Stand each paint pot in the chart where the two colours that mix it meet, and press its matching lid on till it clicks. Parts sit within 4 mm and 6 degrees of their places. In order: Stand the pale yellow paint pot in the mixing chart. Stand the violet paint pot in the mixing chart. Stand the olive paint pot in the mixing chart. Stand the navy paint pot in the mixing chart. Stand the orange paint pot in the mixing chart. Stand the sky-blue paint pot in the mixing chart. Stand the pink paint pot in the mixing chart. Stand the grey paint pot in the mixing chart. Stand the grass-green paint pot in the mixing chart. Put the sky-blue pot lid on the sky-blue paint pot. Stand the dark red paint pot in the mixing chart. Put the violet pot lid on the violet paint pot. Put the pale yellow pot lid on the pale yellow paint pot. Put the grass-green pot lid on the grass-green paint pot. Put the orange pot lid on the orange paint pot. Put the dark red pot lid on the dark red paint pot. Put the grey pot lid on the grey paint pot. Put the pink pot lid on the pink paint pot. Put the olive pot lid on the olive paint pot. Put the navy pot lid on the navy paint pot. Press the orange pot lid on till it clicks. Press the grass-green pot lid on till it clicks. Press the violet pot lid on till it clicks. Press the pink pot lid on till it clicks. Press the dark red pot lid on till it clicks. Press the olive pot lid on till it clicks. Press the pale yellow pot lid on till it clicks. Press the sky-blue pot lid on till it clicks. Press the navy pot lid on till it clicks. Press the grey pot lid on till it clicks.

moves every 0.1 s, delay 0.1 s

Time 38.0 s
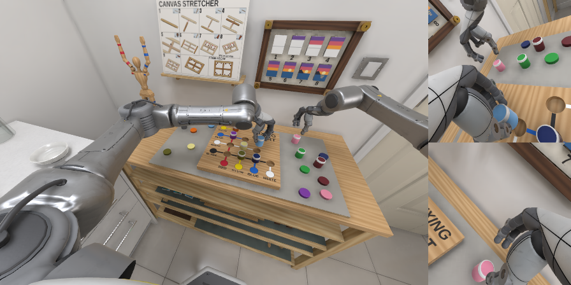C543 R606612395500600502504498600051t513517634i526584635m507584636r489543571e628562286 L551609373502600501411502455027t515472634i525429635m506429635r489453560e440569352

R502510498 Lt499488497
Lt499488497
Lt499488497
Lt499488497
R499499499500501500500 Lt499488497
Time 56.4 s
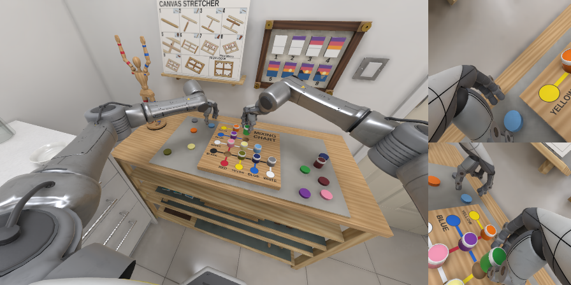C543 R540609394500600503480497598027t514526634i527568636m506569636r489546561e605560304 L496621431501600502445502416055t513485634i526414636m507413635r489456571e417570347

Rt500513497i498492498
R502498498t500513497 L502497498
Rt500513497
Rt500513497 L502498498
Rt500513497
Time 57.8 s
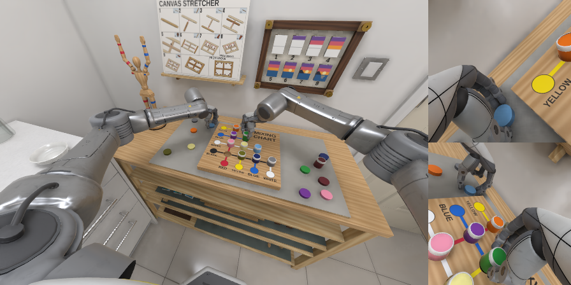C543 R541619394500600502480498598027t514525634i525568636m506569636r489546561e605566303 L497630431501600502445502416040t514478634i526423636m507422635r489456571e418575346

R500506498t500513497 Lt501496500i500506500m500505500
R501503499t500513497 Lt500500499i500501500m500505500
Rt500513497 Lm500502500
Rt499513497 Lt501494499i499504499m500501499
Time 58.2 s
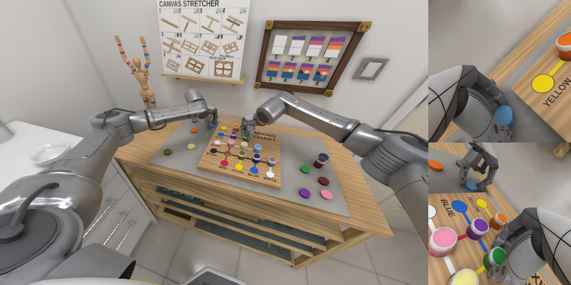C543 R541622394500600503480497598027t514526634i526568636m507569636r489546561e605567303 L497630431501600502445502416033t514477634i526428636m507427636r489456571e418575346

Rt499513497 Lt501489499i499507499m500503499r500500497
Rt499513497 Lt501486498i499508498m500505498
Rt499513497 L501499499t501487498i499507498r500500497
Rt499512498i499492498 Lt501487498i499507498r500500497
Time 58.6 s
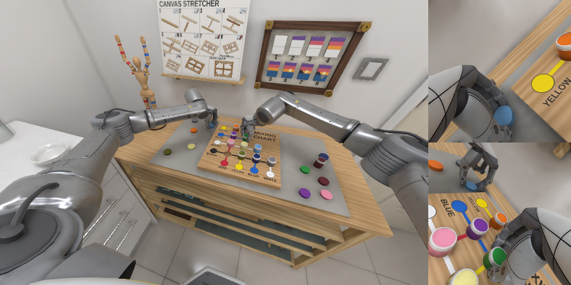C543 R541622394500600503480497598027t514526634i526568636m507569636r489546561e605567303 L497630431501600502445502416032t514476634i526429636m507428635r489456569e418575347

Rt500505499i500497499m500499499 L501492499t501487497r500500497
R500499499500501500500t500499500i499500500m500501500 L501482499t501487498r500500497
Ri500501500 L501469498500501500500t501487497r500499497
Rm500501500 L502460497500503500500t501487497r500499497
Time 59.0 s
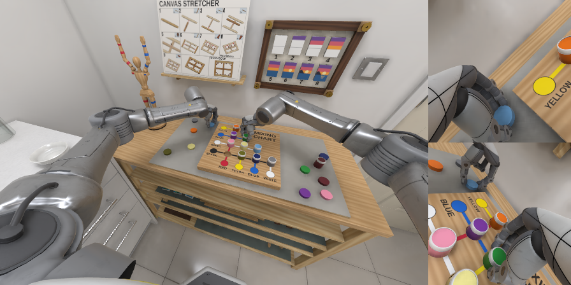C543 R541622394500600502480498598029t514525634i526569636m507570635r489546561e605567303 L497627431501600502446502416031t514476634i526429636m507428635r489456565e418573347

Rt500499500i500501500m500501500 L509458490500504500500t501487497r500499497
R501498498t500498500i500502500m500502500 L519462480500504500500t501487498r500499498e503482503
R501491498t499495500i499507500m500506500r500499502 L529474469500504500500t501487498e506487504
R501481498t499493500i500511500m500510500r500498505 L535486463500504500500t501487498r500498499
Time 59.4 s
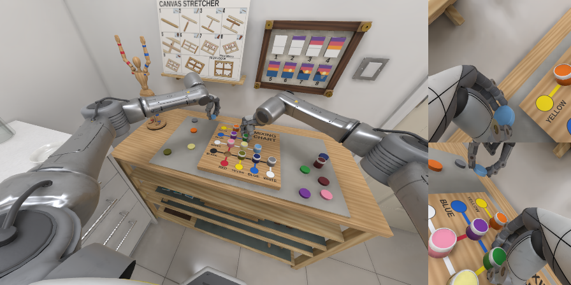C543 R541622394500600502481498598032t514523634i526571636m507571636r489546561e605567303 L501611427502600502442503419031t514476634i526429636m507428635r489455561e417566347

R505472496500501500500t499493500i500512500m500511500r500499506 L537495460500505500500t501487497
R512467493500503500500t499496500r500499506 L538498460500505500500t501487497
R526472487500504500500t500500499r500499505 L539499460499504500500t501487497
R539484479500504501500t500502500r500499504 L539499460499504500500t501487497
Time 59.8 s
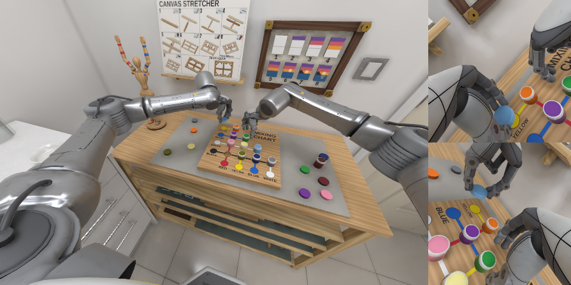C543 R543612393500600502483498598052t513515634i526584636m507583636r489545567e608561302 L516608411502600502436503423031t514476634i526429636m507428635r489453560e420565348

R548493474500504501500e537502473 L539499459500504500500t501487497e521503505
R550498473499504500500t500501500 L538499459500504500500t501487497
R549499474499504500500 L538499460500504500500t501487498
R549499474499503500500 L537500461499505500500t501487498
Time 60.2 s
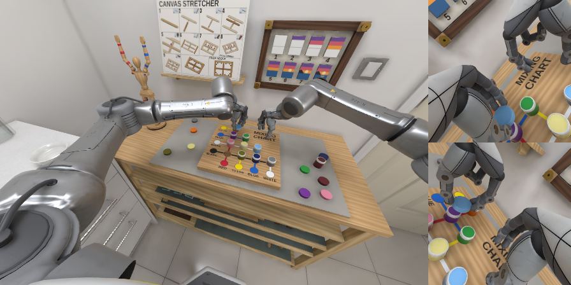C543 R561608383499600503489497599051t513517634i526584636m507584636r489544571e622559292 L531607395502600502432503427031t514476634i526429636m507428635r489453560e427567350

R549500474500503500500 L535500463499505500500t501487498
R549500474500504500500 L532501465500504500500t501487497
R548500474499504500500 L525504472500504500500t501487497
R548499474499504500500 L517508481t501487497
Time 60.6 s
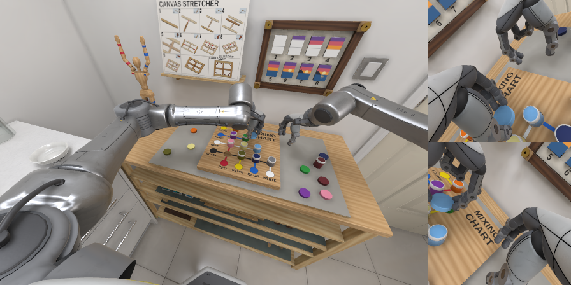C543 R582608373499600503494497600051t513517634i526584636m507584636r489544571e636558276 L546608379502600502428502431031t514476634i526429636m507428635r489453560e438569352

R548499474499504499500 L509507490500502500500t501487497
R547499474499504499500 L503503495t501487497
R544503476500504500500 Lt501487497
R539508479500504500500 Lt501487498
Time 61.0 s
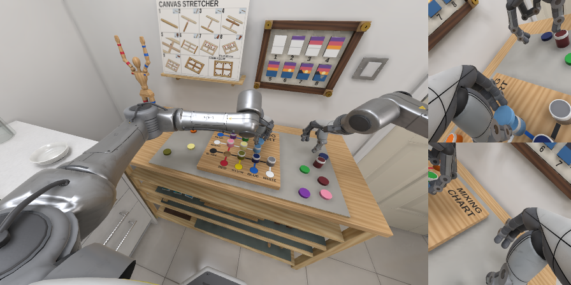C543 R602608362500600502500498600051t513517634i526585636m507584636r489544571e645556259 L551610374501600502425502433031t514476634i526429636m507428635r489453560e443571352

R527514485500503500500 Lt501487498
R515518492499503500500 Lt501487498
R505515496 Lt501487497
Lt501487497
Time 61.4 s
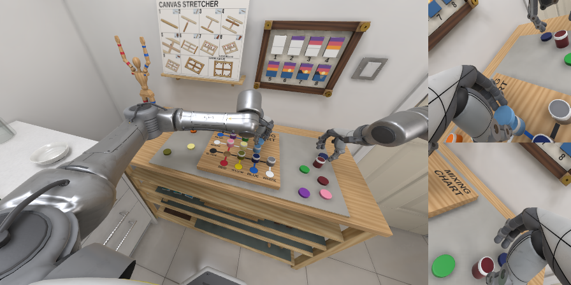C542 R615614355500600502505498600051t513517634i526585636m507584636r489544571e649557250 L551610374501600502425502433031t514476634i526429636m507428635r489453560e442571352

Lt501487497
Lt501487497
Lt501487497
R499499500 Lt501487498
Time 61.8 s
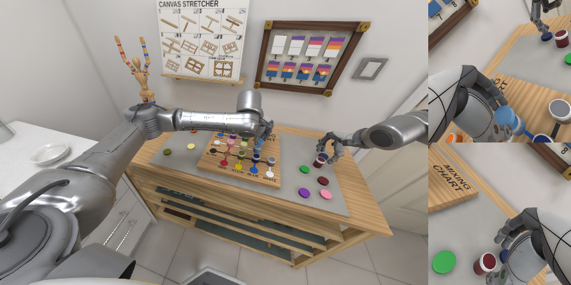C542 R615615355500600502505498600051t513517634i526585636m507584636r489544571e649558249 L551610374501600502425502433031t514476634i526429636m507428635r489453560e442571352

L498500500t501487498
L497500500t501487498
L497500500t501487497
Lt501487497
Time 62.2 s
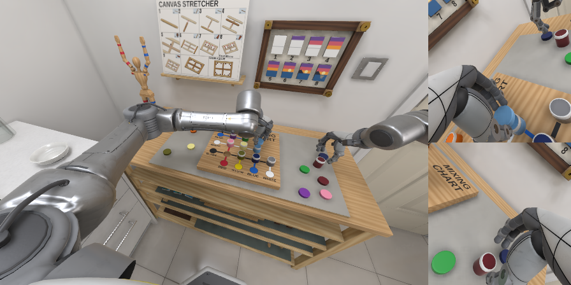C542 R615616355500600502505498600051t513517634i526585636m507584636r489544571e649558249 L551611374501600502425502433031t514476634i526429636m507428635r489453560e442571352

Lt501487497
Lt501487497
R499502499t500502500i500497500m500497500 L499501499t501487497e500499500
R499512499t501505500i500494500m500494500 L499507500t500487498e502501500
R498520499 L499511500t500487498
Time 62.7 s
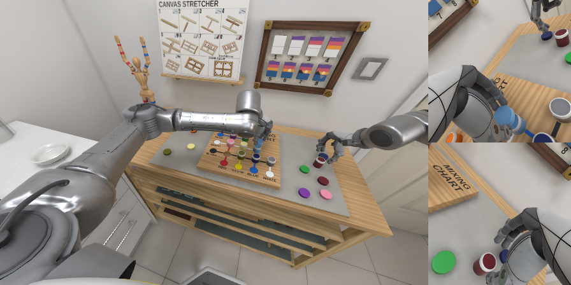C542 R615616355500600502505498600050t513518634i526584636m507583636r489544571e649558249 L551611374501600502425502433031t514476634i526429636m507428635r489453560e442571352

R499521499t501504500i500494500m500494500 L499513500t500487498
R499515499t501504500i500493500m500494500 L499511500t501487497
R499507499i500493499m500494499 L499508499t501487497
Rt501504500i500493499m500494499 L499506499t500487497
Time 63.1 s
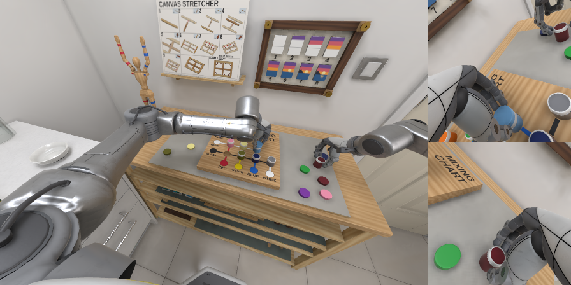C543 R615624355500600502505498600036t514523634i526576636m507575636r489544571e649562250 L551616374501600502425502433031t514476634i526429636m507428635r489453560e442574351

Rt501504500i500494500m500495500 L499504499t500487497
Rt500499500i500501500m500496500 L499502499t500487497
R499499499t500503500i499500500m499500500 Lt500487498
Rt501508499i499498499m499499499r500500498 Lt500487498
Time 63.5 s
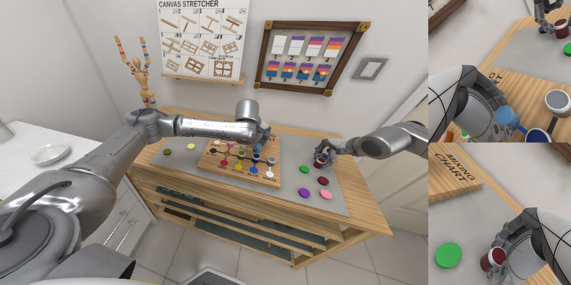C542 R615625355500600502505498600030t514525634i526570636m507570636r489544571e649562250 L551618374501600502425502433031t514476634i526429636m507428635r489453560e442575351

Rt501511498i499496499m500498499r500500497 Lt500487498
Rt500508498i500496499r500500497 Lt500487497
Rt501509498i500494499m500495498r500500497 Lt500487497
Rt500509498r500500497 Lt500487497
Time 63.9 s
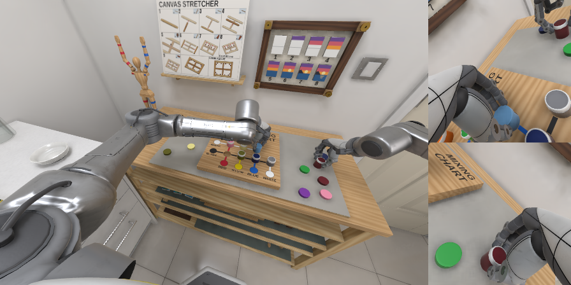C542 R615625355500600502505498600028t515527634i525571635m507571635r489544568e649562250 L551618374501600502425502433031t514476634i526429636m507428635r489453560e442575351

Rt500509498r500500497 Lt500487497
R498499499t500509498r500501497 Lt500487497
R497499500t500510498r500501497 Lt500487498
Rt500510498r500501497 Lt500487498
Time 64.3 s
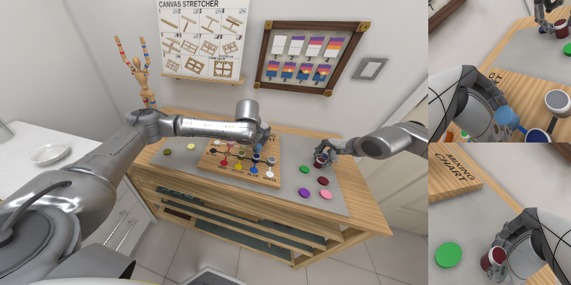C542 R615625355500600502505498600028t515526634i526570636m507570635r489544564e649562250 L551618374501600502425502433031t514476634i526429636m507428635r489453560e442575351

Rt500510498m500495499 Lt500487498
Rt500511498r500501498 Lt500487497
Rt500511498 Lt500487497
Rt500511498i499494498m500495498r499501499 Lt500488498
R498492500t500511498 L498500500500499500500t500495499i500503499m500502499
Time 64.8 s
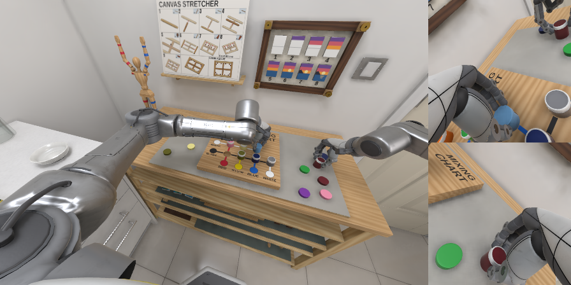C542 R615625355500600502505498600028t515526634i526570636m507570635r489546561e649562250 L551618374501600502425502433031t514476634i526429636m507428635r489453560e442575351

R498482499t501512497r500501500 Lt500501500i500499500m500499500
R498469499501499499500t501512497 L499499499500499499500
R497460500501496500500t501513497 Lm500499500
R486459501500495500500t501512497 Lt500501500i500499500m500499500
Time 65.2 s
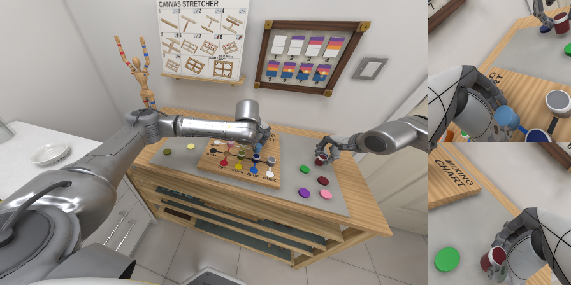C542 R615618355500600502505498600028t515526634i526570635m507570635r489547560e649559249 L551619374502600502426502433034t514477634i526428636m507427635r489453560e442576351

R471463503500494500500t501512498m499494498 Lt500502500i500498500m500498500
R457475505499494500500t500512498 L498498500t499505500i500493500m500494500r500501502
R449487506499494500500t500512498 L498497500t499507500i500489500m500491500r500502505
R446496506500495500500t501512497 L499490500500499500500t499508500i500489500m500490500r500501506
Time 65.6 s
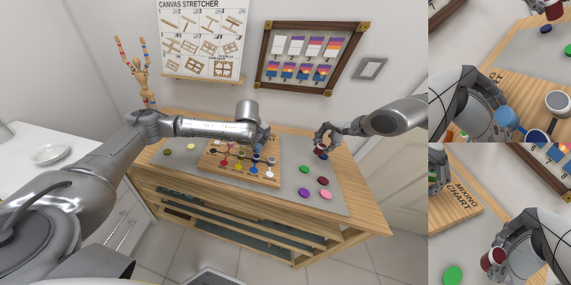C542 R604604357500600502496498600028t515526634i526570635m507570635r489547560e647554254 L551618374502600502426502432039t514480634i526425636m507424635r489453561e442576351

R445498506500495500500t501512497m500495498 L499482499500497500500t499504500r500501506
R446498506500494500500t500512497 L489477500500497500500t500501500r500501505
R446498506500494500500t500512497 L475478502500497500500t500499500i499499500r500502504
R445499506501494500500t500512497 L461483505500496500500
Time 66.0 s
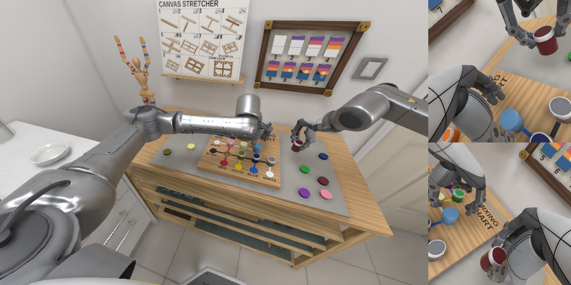C542 R582603360500600502488498599027t515526634i526570635m507570635r489547560e641555267 L549612374502600502428502430056t513486634i526414636m507414635r489455569e441573351

R444499506501494500500t500512497 L451491506500496500500e458492495
R445499506500494500500t500512497 L447497506500497500500r500500501
R446499506500495500500t500512498 L447499506500497500500
R446499506500495500500t500512498 L447499507499496501500
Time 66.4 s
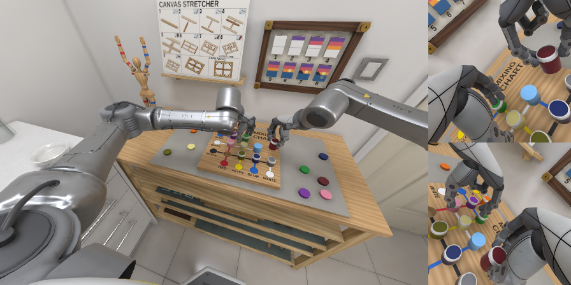C543 R559603363500600502480498598027t515526634i526570635m507570635r489547560e632556281 L531608377502600502432503427056t513485634i525414636m507414635r489457571e424569349

R446499506500494500500t500512498 L447499507499496501500
R446499505500494501500t500512497 L447499507500497501500
R446498506501494501500t500512497 L448500506500497500500e458490480
R450501505501495500500t500512497 L448499506500496500500e459486478
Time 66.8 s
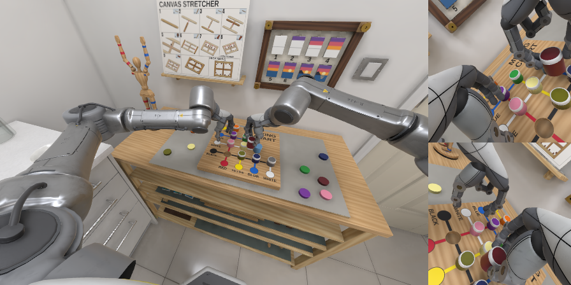C543 R536603366499600501472499596027t515526634i526570635m507570635r489547560e618556295 L509608380502600502436503423056t513485634i525414636m507414635r489457571e404567342

R455504504501495500500t500512497 L448499506500496500500
R467510503501495500500t500512497 L448500506500497501500
R481514501501496501500t500512497 L449502506500497501500
R492512500500498501500t500512498 L458512505500496500500
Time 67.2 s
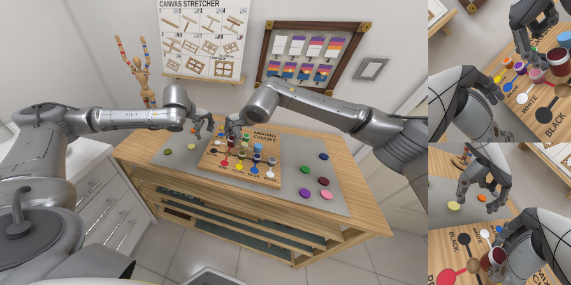C543 R518605368500600502465498594027t515526634i526570635m507570635r489547560e605557304 L487608384502600502440503420056t513485634i525414636m507414635r489457571e387561332

Rt500512498 L469523503499496500500
Rt500512498 L481528502500497501500
Rt500512497 L492525500500498501500
Rt500512497 L498516499500498500500
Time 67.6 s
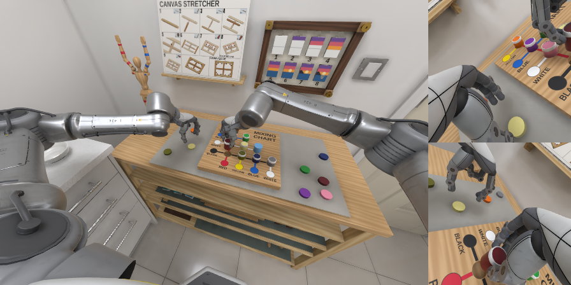C543 R515609369499600502463498593028t515526634i526570635m507570635r489547560e604560305 L472617386501600502444502417056t513485634i525414636m507414635r489457571e378562324

R501499498t500512497 L500506499
Rt500512497
Rt500512497
Rt500512497
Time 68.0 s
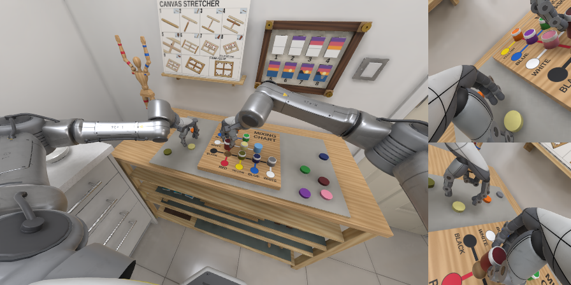C543 R515609369499600502463498593027t515526634i526570635m507570635r489547560e604560305 L472621386502600502446502416056t513485634i525414636m507414635r489457571e377564323

Rt500512498
R501499499t499512498
R502499498t499512498 L502498498
Rt499512497
Rt499512497 L502499499
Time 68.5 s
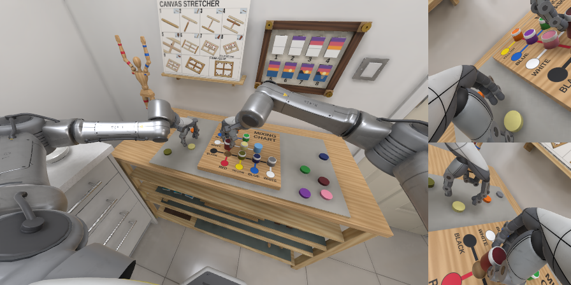C543 R516609369499600502463498593028t515526634i526570635m507570635r489547560e604560305 L472621386502600502446502416056t513485634i525414636m507414635r489457571e378564323

R501499499t499512497
Rt499512497
R501502499t499512497 L500502499t500497500i500503500m500502500
R501512499t499512497 L500511498t501495500i500505500m500505500
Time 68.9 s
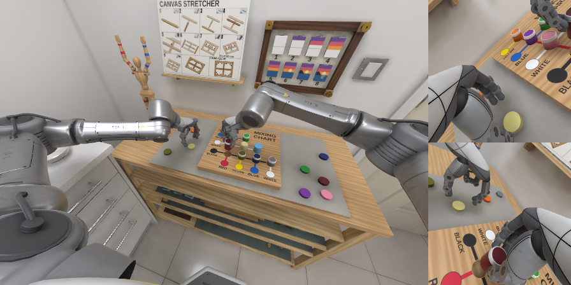C543 R516609369499600502463498593027t515526634i526570635m507570635r489547560e604560305 L472621386502600502446502416056t513485634i525414636m507414635r489457571e378565323

R501521499t499512498 L500520498t501495500i500505500
R501523500t499512498 L500521499t501495500i500506500m500505500
R500519500t499512497 L501515499t501496500i500506500m500505500
R500515499t499512497 L501506499t501496500i500506500m500505500
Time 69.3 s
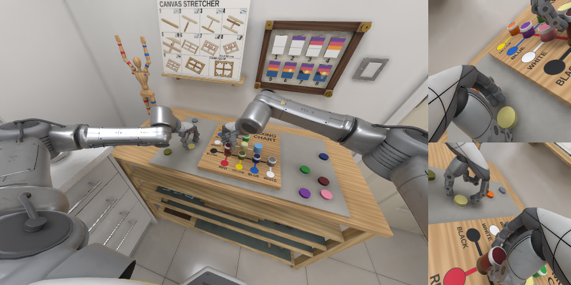C543 R516616369499600502463498593028t515526634i526570635m507570635r489547560e604564305 L472628386501600501446502416045t514480634i525420636m507419635r489457571e378569323

R501511498t499512497 Lt501496500i500506500m500505500
R501508498t499513497i499495499 Lt501495500i500506500m500505500
R501505499t499513497 Lt501495500i500506500m500505500
Rt499513497 Lt500499499i500501499m500505500
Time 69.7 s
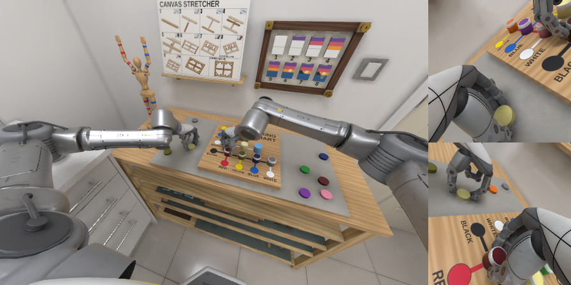C542 R516622369499600502463498593028t515526634i526570635m507569635r489547560e604567305 L472630386501600502446502416035t514477635i525427636m507426635r489457571e378570323

Rt499513497 Lt500497499i500503499m500501500
Rt499512497 Lt501492499i500505499m499501499r500500499
Rt499512497 L500500499t501487498i499507499m499503498r500500497
Rt499512497 Lt501484497m500505498
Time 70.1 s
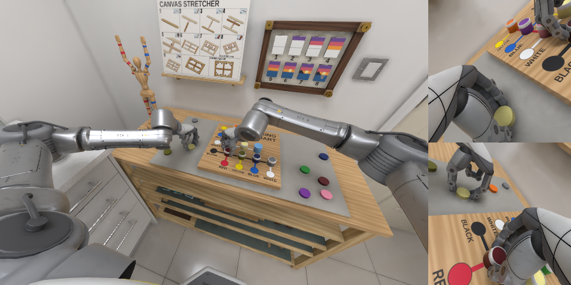C542 R516622369499600502463498593027t515526634i526570635m507570635r489547560e604567304 L472630386501600502446502416033t514477634i526429636m507428635r489457571e378570323

Rt499512497 Lt501485497i499507498r500500497
Rt499508499i499496499m500497499 Lt501486498r500500497
Rt500502500i500499500m500499500 Lt501486498r500500497
R500499499500501500500t500499500i500501500m500501500 L501497499t501486497r500500497
L501489499t501486497r500499497
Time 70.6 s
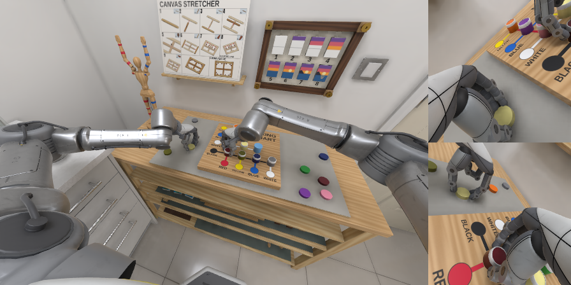C542 R516622369499600502463498593029t514526634i526570635m507570635r489547560e604567304 L472630386501600501446502416031t514476634i526430636m507428635r489457566e378570323

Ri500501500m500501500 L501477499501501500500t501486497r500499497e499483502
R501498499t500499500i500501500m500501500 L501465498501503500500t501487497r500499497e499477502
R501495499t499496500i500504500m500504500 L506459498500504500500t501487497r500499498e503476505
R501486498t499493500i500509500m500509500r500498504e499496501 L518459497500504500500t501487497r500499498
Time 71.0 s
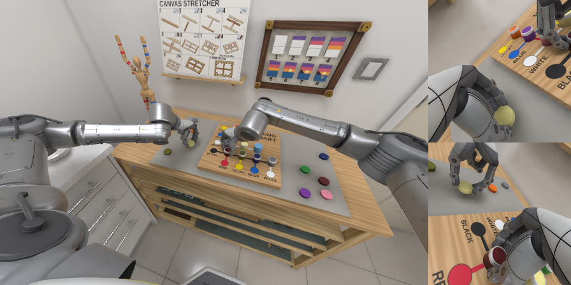C543 R516622369499600502464498593031t514524634i526572636m507572635r489547560e604567304 L472622386501600502444503417031t514476634i526429636m507428635r489456562e378564323

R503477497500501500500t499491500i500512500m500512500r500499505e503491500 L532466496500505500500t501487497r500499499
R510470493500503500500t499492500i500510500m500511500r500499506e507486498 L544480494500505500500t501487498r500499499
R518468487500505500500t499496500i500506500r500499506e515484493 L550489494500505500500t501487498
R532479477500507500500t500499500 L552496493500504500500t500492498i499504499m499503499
